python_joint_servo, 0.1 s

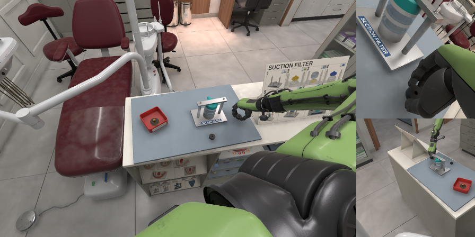R joints -52 90 82 14 82, 360 -550 46, 2 -1 -100, 99 17 2, 20, tips 15 30 124, 24 64 125, 6 65 125, -10 42 56. Torso joints 740. Base. Camera 113 -39 685, 50 -30 -81, -52 -86 0
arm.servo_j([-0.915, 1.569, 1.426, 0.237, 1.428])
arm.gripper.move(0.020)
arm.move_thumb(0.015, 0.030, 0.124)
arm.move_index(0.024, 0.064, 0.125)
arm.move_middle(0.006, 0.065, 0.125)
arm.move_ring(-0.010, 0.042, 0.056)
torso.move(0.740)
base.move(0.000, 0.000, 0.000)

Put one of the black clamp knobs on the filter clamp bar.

arm.servo_j([-0.916, 1.573, 1.420, 0.247, 1.432])
arm.gripper.move(0.005)
arm.move_thumb(0.016, 0.050, 0.117)
arm.move_index(0.022, 0.055, 0.122)
arm.move_middle(0.006, 0.055, 0.121)
arm.move_ring(-0.010, 0.043, 0.056)
torso.move(0.768)
